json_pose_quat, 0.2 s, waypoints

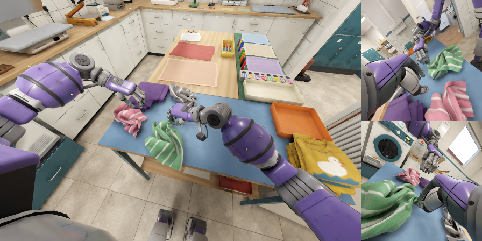R 424 113 62, 12 34 -93, 32 88 36, 0, tips 16 42 122, 20 56 125, 4 57 124, -12 54 122. L 442 284 113, 2 -26 -97, -8 96 -26, 25, tips 15 -27 124, 21 -67 126, 4 -67 125, -13 -68 122. Base. Camera 121 16 501, 58 13 -80, 21 -98 0
{"right": {"position": [0.424, 0.113, 0.062], "rotation": [0.029, 0.170, 0.969, 0.179], "gripper": 0.000, "thumb": [0.016, 0.042, 0.122], "index": [0.020, 0.056, 0.125], "middle": [0.004, 0.057, 0.124], "ring": [-0.012, 0.054, 0.122]}, "left": {"position": [0.442, 0.284, 0.113], "rotation": [0.005, -0.040, 0.991, -0.131], "gripper": 0.025, "thumb": [0.015, -0.027, 0.124], "index": [0.021, -0.067, 0.126], "middle": [0.004, -0.067, 0.125], "ring": [-0.013, -0.068, 0.122]}, "base": [0.000, 0.000, 0.000]}

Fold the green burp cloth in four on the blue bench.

{"right": {"position": [0.431, 0.094, 0.066], "rotation": [0.039, 0.212, 0.961, 0.174], "thumb": [0.017, 0.051, 0.119], "index": [0.021, 0.050, 0.122], "middle": [0.004, 0.053, 0.123], "ring": [-0.012, 0.053, 0.122]}}
